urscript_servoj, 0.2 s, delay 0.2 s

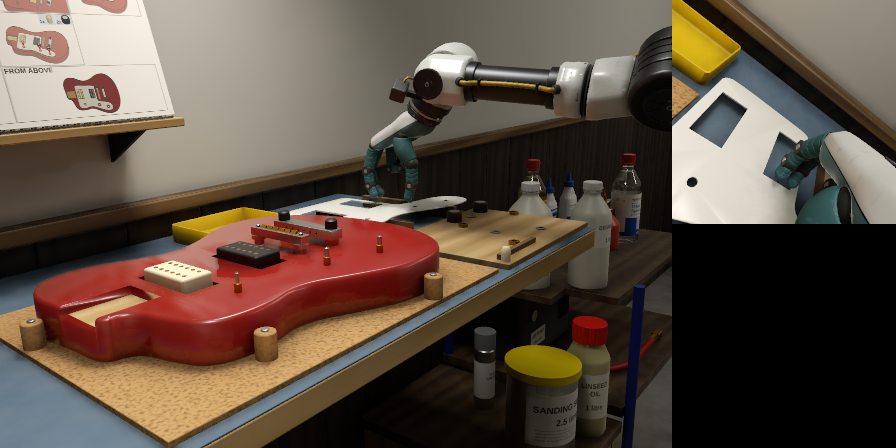R joints 18 43 73 29 -60 18, 497 -581 54, 0 1 -100, 89 -46 0, 52, tips 15 13 125, 24 80 126, 7 80 125, -10 40 66, -21 39 60. Torso joints 441. Base. Camera 276 442 258, 29 -93 -24, -96 -29 -4
servoj([0.3208, 0.7460, 1.2825, 0.5142, -1.0540, 0.3225])
rq_move(117)
set_thumb([0.015, 0.013, 0.125])
set_index([0.024, 0.080, 0.126])
set_middle([0.007, 0.080, 0.125])
set_ring([-0.010, 0.040, 0.066])
set_little([-0.021, 0.039, 0.060])
set_torso([0.441])
set_base([0.000, 0.000, 0.0000])

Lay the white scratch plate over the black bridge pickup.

servoj([0.3107, 0.7401, 1.2826, 0.5007, -1.0390, 0.3260])
rq_move(116)
set_little([-0.021, 0.039, 0.059])
set_base([0.000, 0.000, 0.0001])
